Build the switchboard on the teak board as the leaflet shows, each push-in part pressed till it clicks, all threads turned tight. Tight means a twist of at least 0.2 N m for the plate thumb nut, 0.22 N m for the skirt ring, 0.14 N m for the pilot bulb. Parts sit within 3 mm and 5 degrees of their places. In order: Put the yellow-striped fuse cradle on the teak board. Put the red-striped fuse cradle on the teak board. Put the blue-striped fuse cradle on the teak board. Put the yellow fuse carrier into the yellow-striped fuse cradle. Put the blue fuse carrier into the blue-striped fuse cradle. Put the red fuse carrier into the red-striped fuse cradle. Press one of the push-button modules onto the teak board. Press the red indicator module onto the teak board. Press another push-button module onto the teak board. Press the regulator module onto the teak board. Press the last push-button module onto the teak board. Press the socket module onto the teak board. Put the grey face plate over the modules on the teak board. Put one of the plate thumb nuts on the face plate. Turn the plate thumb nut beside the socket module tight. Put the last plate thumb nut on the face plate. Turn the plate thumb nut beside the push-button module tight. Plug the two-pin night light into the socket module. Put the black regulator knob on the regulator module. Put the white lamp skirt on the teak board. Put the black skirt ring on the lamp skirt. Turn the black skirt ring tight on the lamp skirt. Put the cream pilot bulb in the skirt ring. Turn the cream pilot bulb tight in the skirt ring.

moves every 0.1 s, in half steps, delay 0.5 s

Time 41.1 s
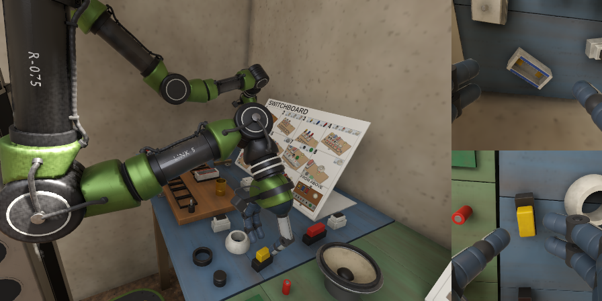C521 R524585343500600500441500581029t500477646i512522647m488523647e437548323 L531570511509600504458500591080t500549645i512452647m488452646e456523454

L508554506500518496500
L502534501
L500516500
hold
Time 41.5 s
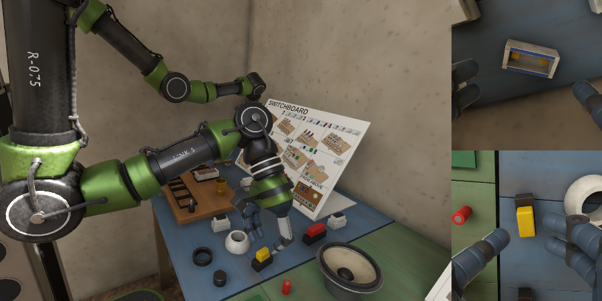C521 R524585343500600500441500581029t500477646i512522647m488523647e437548323 L537579516510599500497500600080t500549645i512452647m488452646e455522457

hold
hold
L497514496
L498530495500498500500
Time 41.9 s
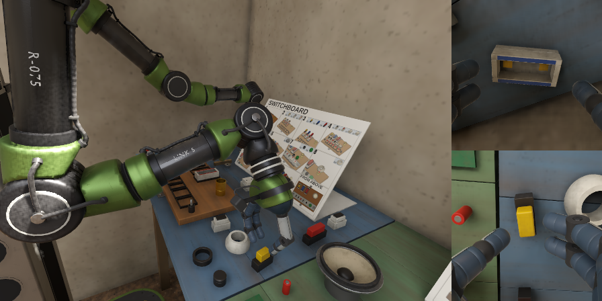C521 R524585343500600500441500581029t500477646i512522647m488523647e437548323 L538587518512599499508500600080t500549645i512452647m488452646e456521458

L498540495
L497538496
L496526498
hold
hold
